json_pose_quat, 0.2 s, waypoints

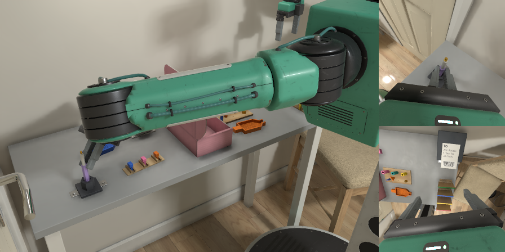R 435 -320 265, 0 0 -100, 0 -100 0, 110. L 525 530 83, -19 72 -67, 97 26 1, 13. Base. Camera -179 882 667, 58 -62 -53, -73 -68 0
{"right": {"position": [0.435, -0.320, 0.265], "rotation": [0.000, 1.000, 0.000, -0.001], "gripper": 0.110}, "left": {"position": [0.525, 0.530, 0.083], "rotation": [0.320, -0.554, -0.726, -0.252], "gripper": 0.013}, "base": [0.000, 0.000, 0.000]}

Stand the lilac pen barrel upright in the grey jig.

{"left": {"position": [0.525, 0.530, 0.071], "rotation": [0.320, -0.556, -0.723, -0.254], "gripper": 0.000}, "base": [-0.001, 0.000, 0.001]}
